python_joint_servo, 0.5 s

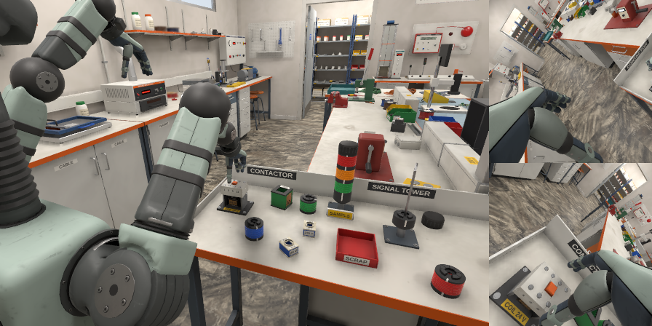R joints 137 -1 29 80 27 -19 -6, 628 -61 128, 0 1 -100, 100 7 0, 79, tips 13 -8 104, 20 82 106, 5 86 105, -8 34 55. L joints 152 -6 7 27 70 -85 -62, 526 201 462, 0 0 -100, -100 0 0, 81, tips 13 10 103, 18 -89 104, 3 -89 105, -11 -90 102. Torso joints 654. Base. Camera -110 -464 521, 83 41 -39, 43 -90 -3
right.servo_j([2.397, -0.025, 0.512, 1.400, 0.474, -0.328, -0.097])
right.gripper.move(0.079)
right.move_thumb(0.013, -0.008, 0.104)
right.move_index(0.020, 0.082, 0.106)
right.move_middle(0.005, 0.086, 0.105)
right.move_ring(-0.008, 0.034, 0.055)
left.servo_j([2.661, -0.099, 0.130, 0.469, 1.228, -1.491, -1.083])
left.gripper.move(0.081)
left.move_thumb(0.013, 0.010, 0.103)
left.move_index(0.018, -0.089, 0.104)
left.move_middle(0.003, -0.089, 0.105)
left.move_ring(-0.011, -0.090, 0.102)
torso.move(0.654)
base.move(0.000, 0.000, 0.000)

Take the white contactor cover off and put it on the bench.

right.servo_j([2.384, -0.023, 0.510, 1.408, 0.467, -0.306, -0.095])
right.move_index(0.020, 0.086, 0.105)
right.move_ring(-0.008, 0.033, 0.056)
